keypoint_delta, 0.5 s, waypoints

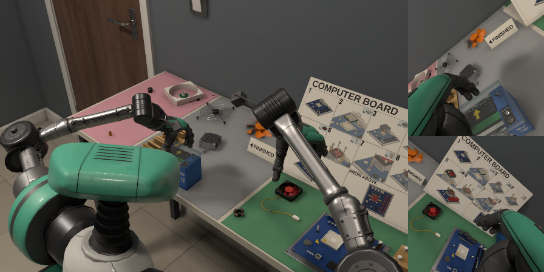R 174 622 764, 0 100 -1, 70 1 71, 96, tips 15 -12 123, 21 106 124, 4 106 125, -13 107 122, -28 104 102. L -103 794 1050, 0 100 1, -63 1 -78, 72, tips 15 -3 125, 24 -90 126, 7 -90 125, -10 -42 56, -22 -41 51. Base. Camera 901, -2 58 82, 100 3 0

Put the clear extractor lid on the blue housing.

R500500500 L500511500502499504497499497t500501500i500499500m501499500r500501500l501501501 B500500500
